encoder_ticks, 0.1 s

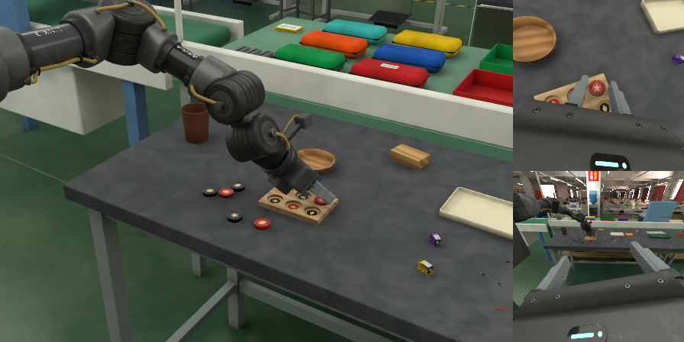R joints 56 40 -37 123 -44 17 -112, 453 -46 323, -1 100 -7, 97 3 24, 110. L joints 98 94 -122 94 -38 -38 -43, 396 795 33, 36 60 -71, 86 -52 0, 38. Torso joints 693. Camera 821 -104 641, -47 73 -50, 84 54 0
2686,2505,1627,3446,1547,2241,768,110,3167,3121,664,3112,1613,1611,1562,38,693

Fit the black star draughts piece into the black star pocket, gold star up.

2686,2505,1627,3447,1547,2241,769,110,3181,3147,695,3150,1565,1592,1566,38,693
